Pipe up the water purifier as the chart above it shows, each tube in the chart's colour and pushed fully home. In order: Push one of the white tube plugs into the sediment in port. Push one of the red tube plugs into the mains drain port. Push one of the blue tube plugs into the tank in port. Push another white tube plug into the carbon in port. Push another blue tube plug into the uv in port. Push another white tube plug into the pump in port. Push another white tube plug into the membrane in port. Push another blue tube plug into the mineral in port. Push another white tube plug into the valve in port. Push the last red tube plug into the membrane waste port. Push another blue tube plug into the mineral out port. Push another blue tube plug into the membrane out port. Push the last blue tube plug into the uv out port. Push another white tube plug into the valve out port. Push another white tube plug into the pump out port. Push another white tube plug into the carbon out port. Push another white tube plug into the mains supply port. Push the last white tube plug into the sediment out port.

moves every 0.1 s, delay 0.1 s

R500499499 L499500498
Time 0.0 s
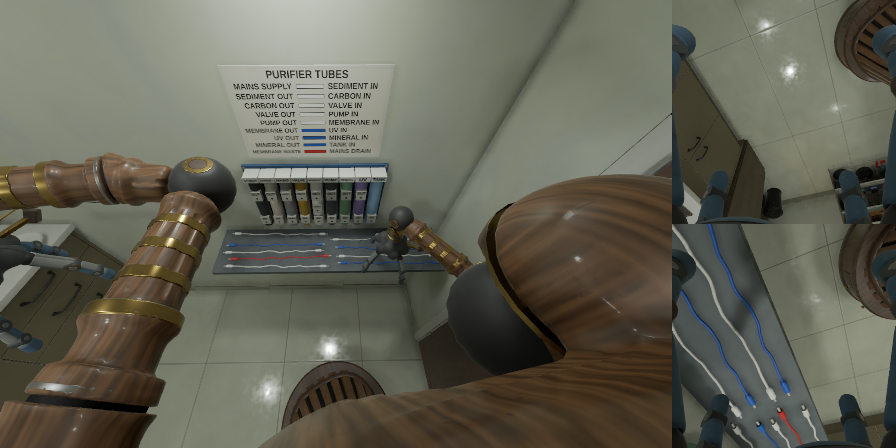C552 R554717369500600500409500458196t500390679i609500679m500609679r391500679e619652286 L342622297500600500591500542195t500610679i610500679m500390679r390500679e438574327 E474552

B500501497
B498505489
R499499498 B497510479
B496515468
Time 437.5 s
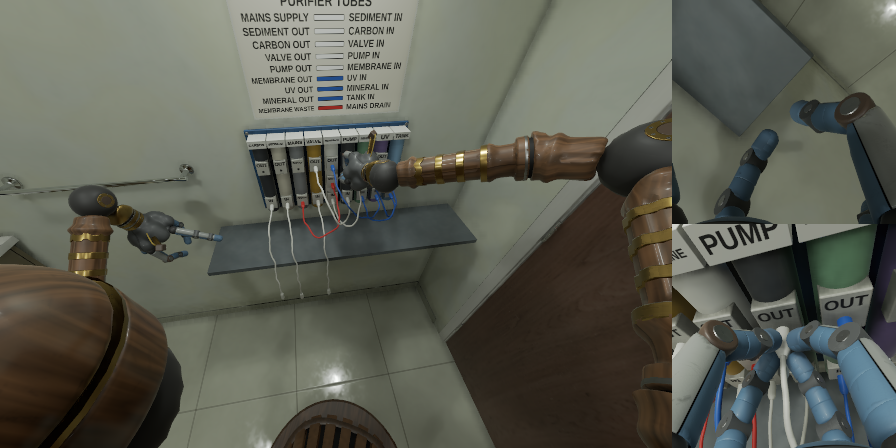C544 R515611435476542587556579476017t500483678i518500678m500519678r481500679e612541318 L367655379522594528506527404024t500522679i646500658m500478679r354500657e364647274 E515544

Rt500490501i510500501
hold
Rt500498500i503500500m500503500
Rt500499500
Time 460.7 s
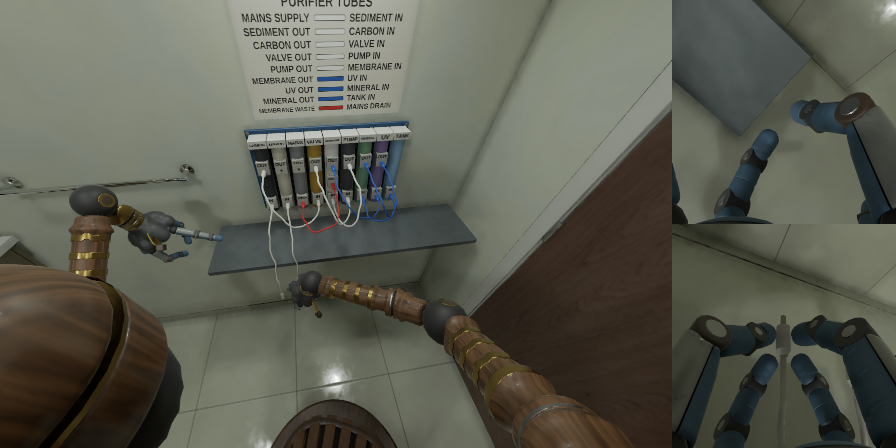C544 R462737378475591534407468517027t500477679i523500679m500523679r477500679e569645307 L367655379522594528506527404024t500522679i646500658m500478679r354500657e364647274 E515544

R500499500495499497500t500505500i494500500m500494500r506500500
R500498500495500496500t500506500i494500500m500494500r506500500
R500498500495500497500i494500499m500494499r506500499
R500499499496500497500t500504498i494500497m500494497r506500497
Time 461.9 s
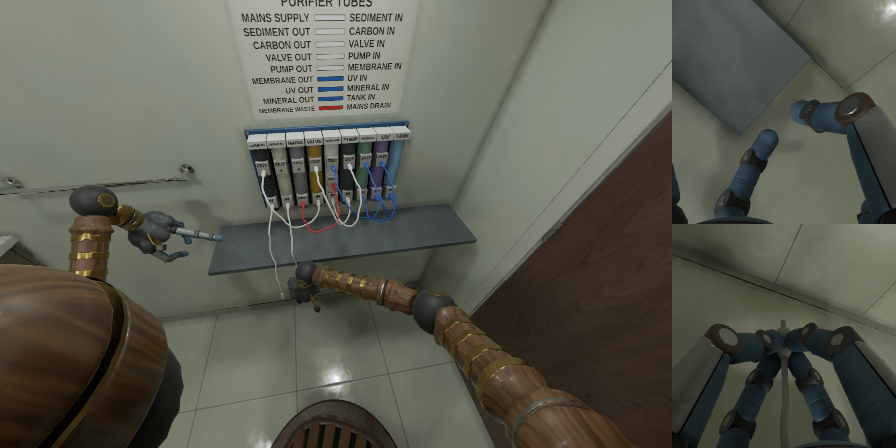C544 R462737378481595524405476520009t500485678i514500679m501514679r486500679e563641311 L367655379522594528506527404024t500522679i646500658m500478679r354500657e364647274 E515544

R503475486504490492500
R504465481506486489500
R506455477508482485500e503474518
R507449474509479482500e499466522
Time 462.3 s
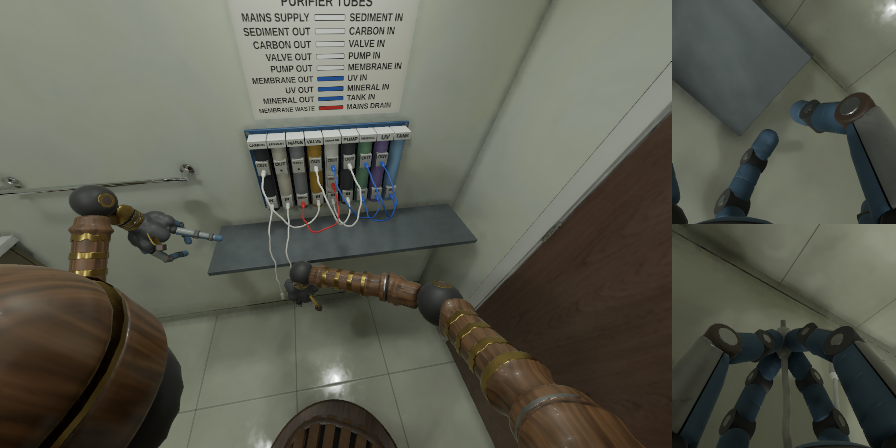C544 R463726372488595528401487504009t500485678i514500679m500514679r486500679e566635315 L367655379522594528506527404024t500522679i646500658m500478679r354500657e364647274 E515544

R506444475510478480500e494459524
R506442478511477480500e490455524
R506440484511476479500e487453522
R506439490510476479500e485450520
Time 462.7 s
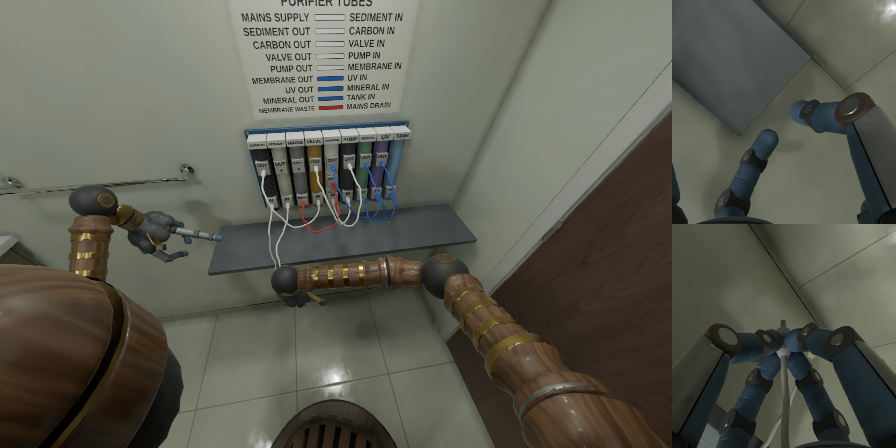C544 R466702363503591542406517471009t500485678i514500679m500514679r486500679e566618325 L367655379522594528506527404024t500522679i646500658m500478679r354500657e364647274 E515544

R505437497510477479500e484444519
R505436503511477479500e485442516
R504436506511476479500e487442512
R504437508511476480500e493438509
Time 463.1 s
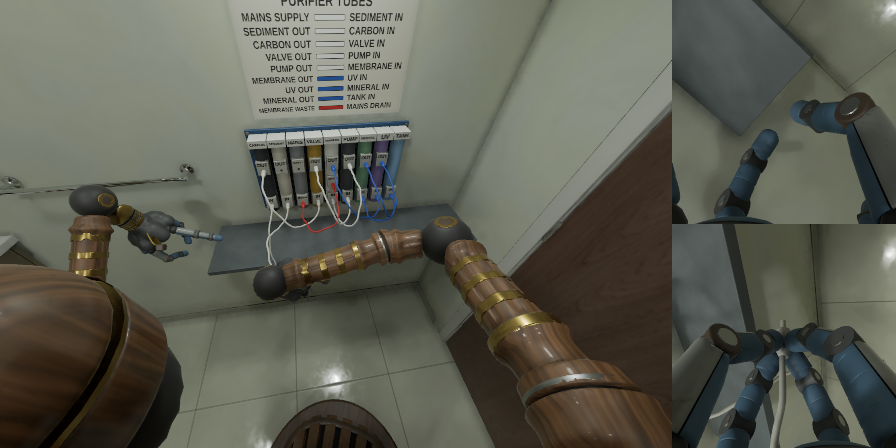C544 R469674362511580559432550446009t500485678i514500679m500514679r486500679e562594333 L367655379522594528506527404024t500522679i646500658m500478679r354500657e364647274 E515544

R504438511511477480500
R505440516511477479500
R504443523511477480500
R503447528511476481500e508441494
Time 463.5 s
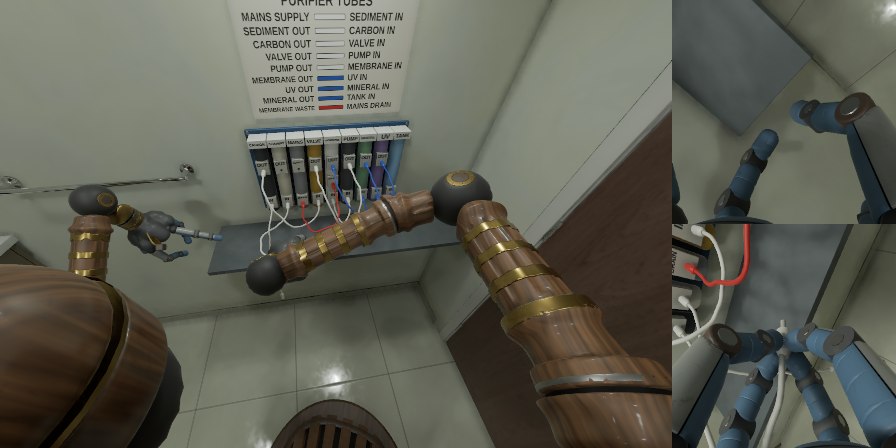C544 R471646368509565575474575438009t500485678i514500679m500514679r486500679e561567336 L368655379522594528506527404024t500522679i646500658m500478679r354500657e364647274 E515544

R503450534511476481500
R502452539511477481500
R502457541511478482500e523469491
R501463543510479483500e526483493
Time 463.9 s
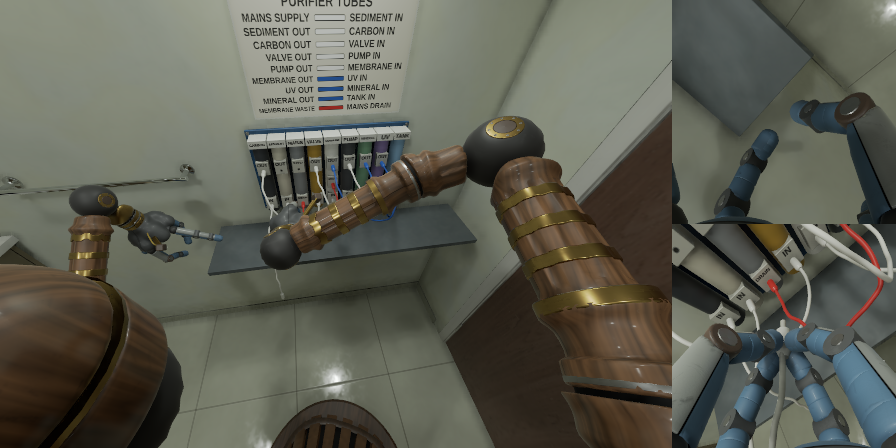C544 R471624384497551586520585451009t500485678i514500679m500514679r486500679e567542332 L367655379522594528506527404024t500522679i646500658m500478679r354500657e364647274 E515544

R500473545508482486500e522494496
R499481546507486490500e519507500
R497491543505490493500e510514503
R497498539503493496500e501511503
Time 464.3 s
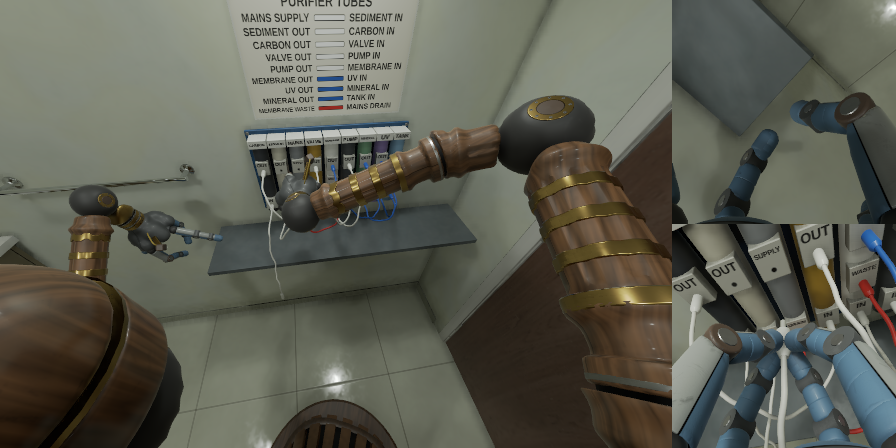C544 R470611404484542589550581471009t500485678i514500679m500514679r486500679e577538330 L367655379521594528506527404024t500522679i646500658m500478679r354500657e364647274 E515544

R496502530502496499500
R497503522501498500500
R498502514
R500500507
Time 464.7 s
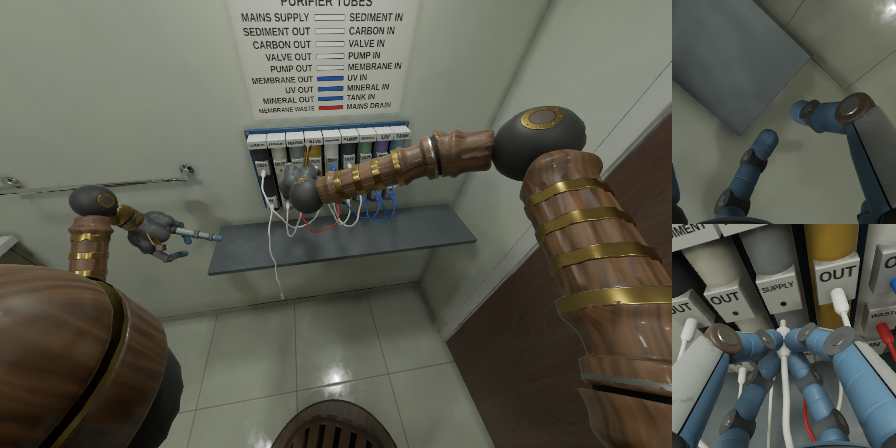C544 R469611419479541589556579477009t500485678i514500679m500514679r486500679e576541330 L367655379522594528506527404024t500522679i646500658m500478679r354500657e364647274 E515544

R501500502
hold
hold
hold
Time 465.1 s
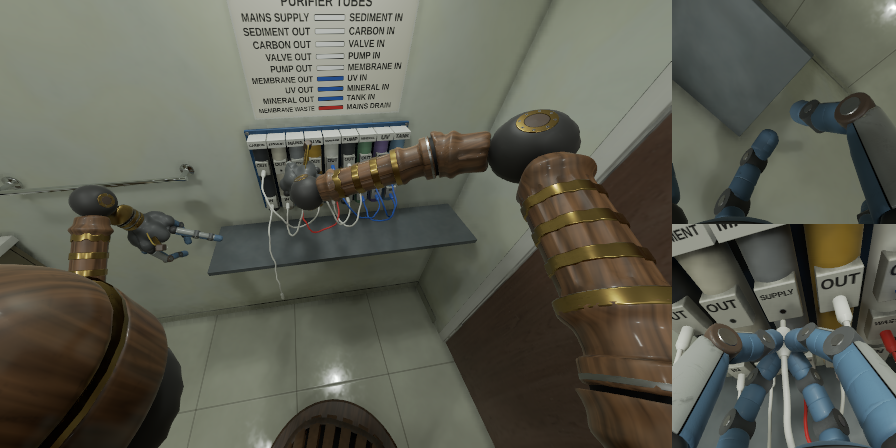C544 R468611421479540589556580477009t500485678i514500679m500514679r486500679e576542331 L367655379522594528506527404024t500522679i646500658m500478679r354500657e364647274 E515544

hold
hold
R501499497
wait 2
R500498501
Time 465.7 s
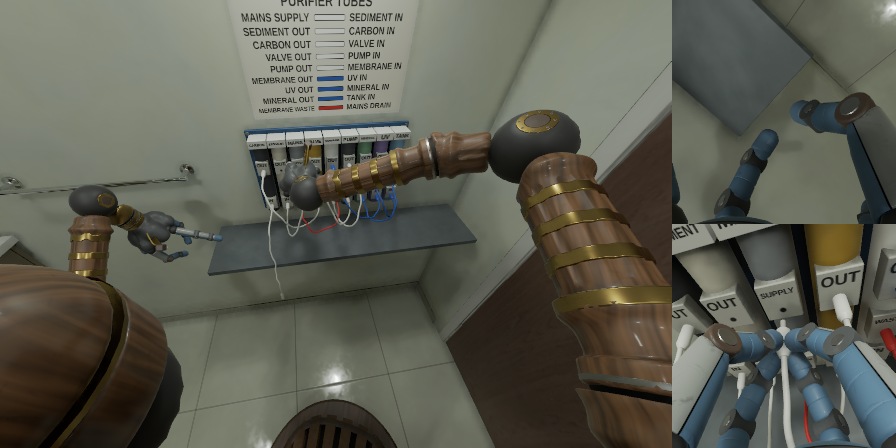C544 R468612421479540589556580477009t500485678i514500679m500514679r486500679e576542331 L367655379522594528506527404024t500522679i646500658m500478679r354500657e364647274 E515544

R500498503
R500498505
R500498507
R500498507
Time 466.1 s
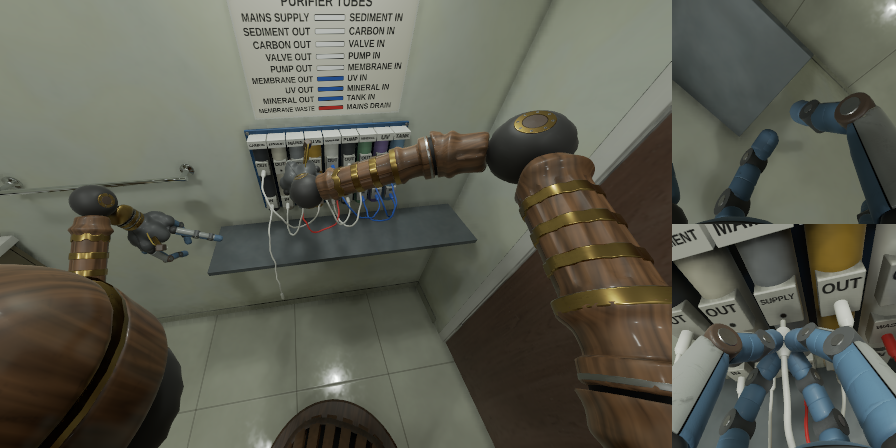C544 R468611423479540589556580477009t500485678i514500679m500514679r486500679e575543331 L367655379522594528506527404024t500522679i646500658m500478679r354500657e364647274 E515544

R500499506
R500499504
R500498502
R500498502
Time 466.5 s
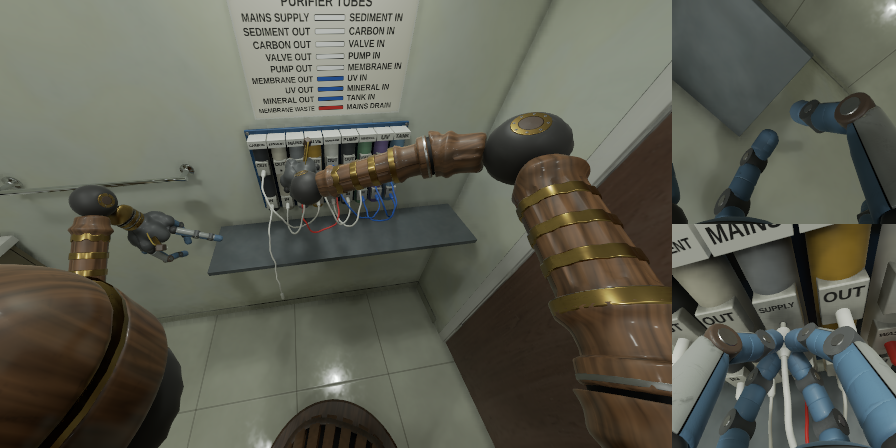C544 R468611426479541589556580477009t500486678i514500679m500514679r486500679e574543331 L367655379522594528506527404024t500522679i646500658m500478679r354500657e364647274 E515544

hold
hold
R500499505
R499499510
R499499513
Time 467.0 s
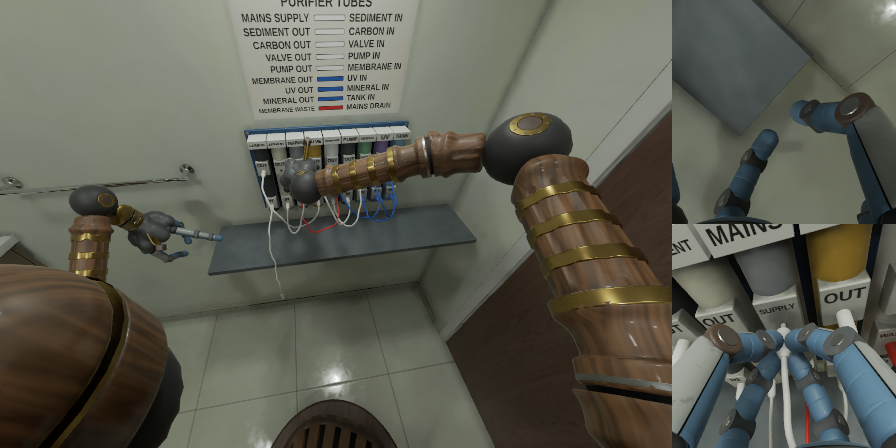C544 R468611427479541589556580477009t500486678i514500679m500514679r486500679e574544332 L367655379522594528506527404024t500522679i646500658m500478679r354500657e364647274 E515544

R499498515
R500499517
R499499517
R500499512
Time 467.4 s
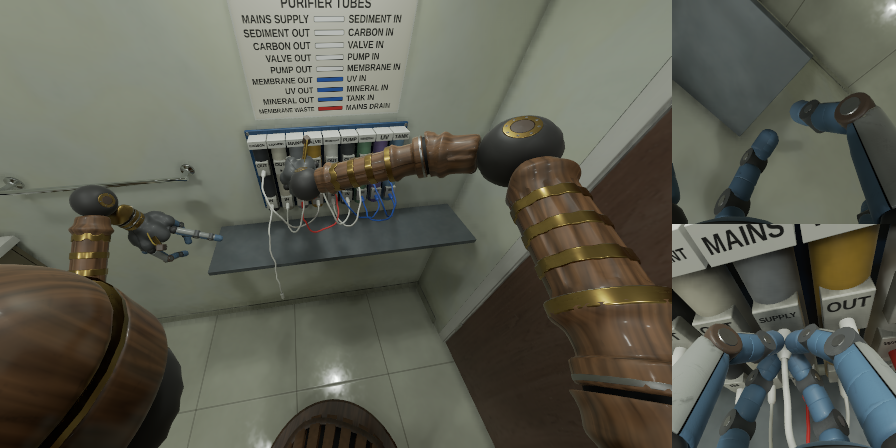C544 R467611431479541589556579476009t500487677i514502678m499516679r485501679e572545333 L367655380521594528506527404024t500522679i646500658m500478679r354500657e364647275 E515544

R501499507501501500500
R502499501
R502499496
R502499496
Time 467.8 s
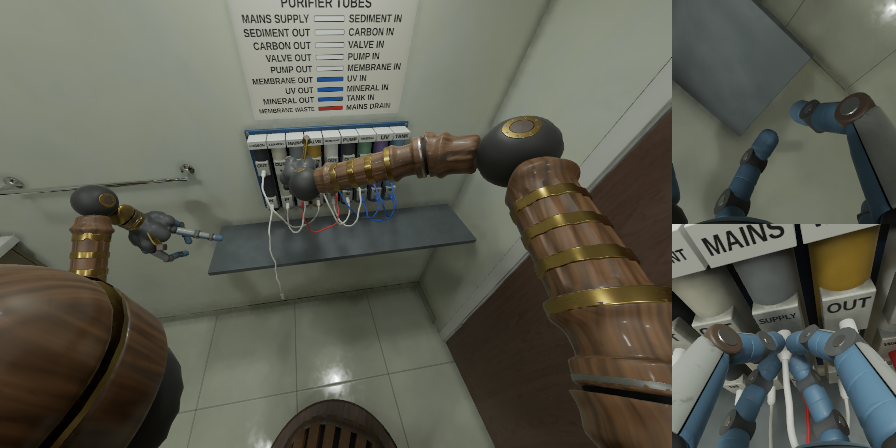C544 R467611430480541589556579477009t500487677i513502678m499516679r485501679e573545332 L367655380522594528506527404024t500522679i646500658m500478679r354500657e364647275 E515544

hold
hold
hold
Rt500513492i479499487m500478486r522500486
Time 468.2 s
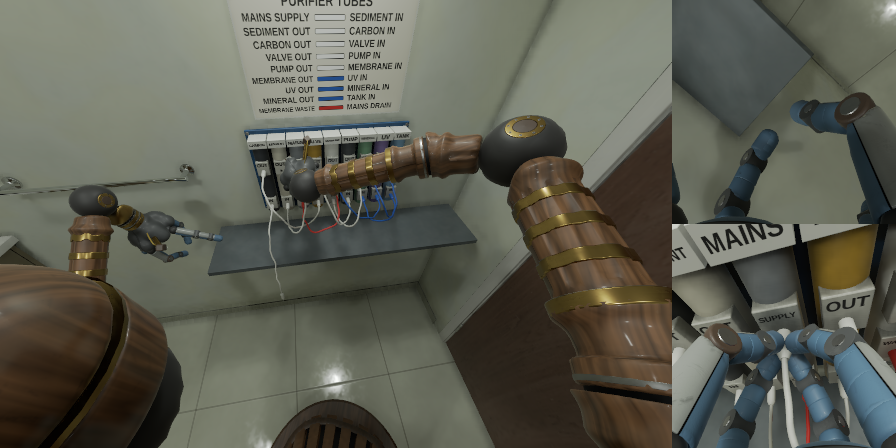C544 R467611429480540589556580477009t500487677i514502678m499515679r485501679e573545331 L367655379522594528506527404024t500522679i646500658m500478679r354500657e364647274 E515544

Rt500505498i492500496m500492496r508500496
Rt500499500i501500500m500501500r499500500
Rm500501500r499500500
Rt500499499i501500499m500501499r499500499
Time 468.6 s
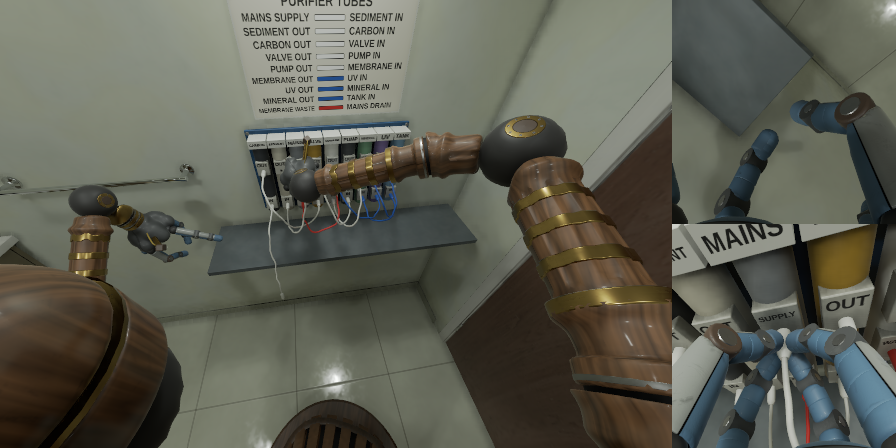C544 R467611429480540589556580477012t500485678i515502679m499517680r484501679e573545332 L367655379522594528506527404024t500522679i646500658m500478679r354500657e364647274 E515544

Rt500498499i502500499m500502499r499500499
Rt500494499i506500499m500506499r494500499
Rt500487501i512499501m500511500r488500500
Ri512499501m500510500
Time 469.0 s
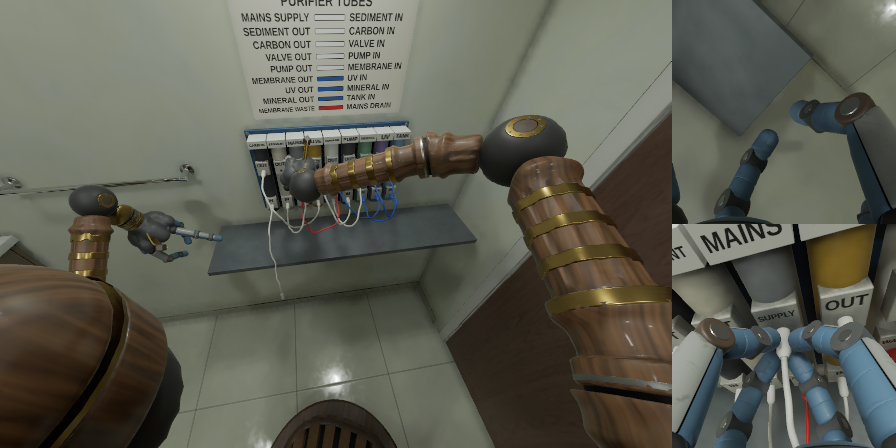C544 R467611429480540589556580477022t500480677i519501677m499521678r480501678e573544332 L367655379522594528506527404024t500522679i646500658m500478679r354500657e364647274 E515544

Ri508499501
Rr497499500
hold
hold
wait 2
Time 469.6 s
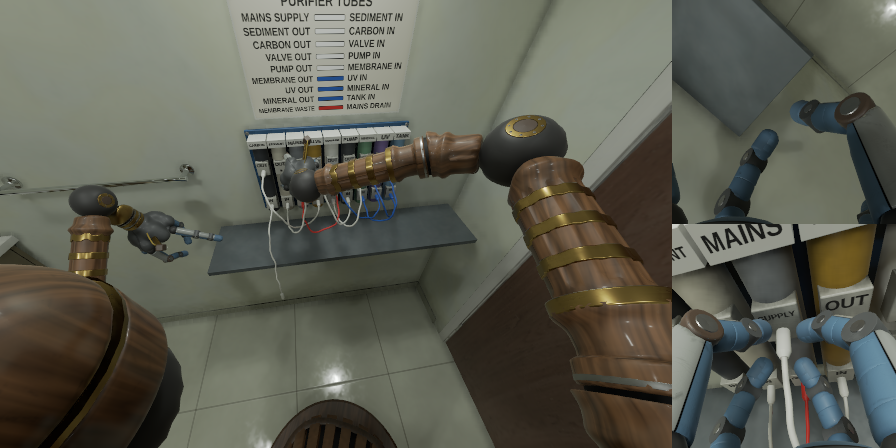C544 R467611429480540589556580477039t500471678i529500679m499529679r470500679e573544332 L367655379522594528506527404024t500522679i646500658m500478679r354500657e364647274 E515544

hold
R501498499
R501497498
R502496497
R503493494
R505488491e502490497
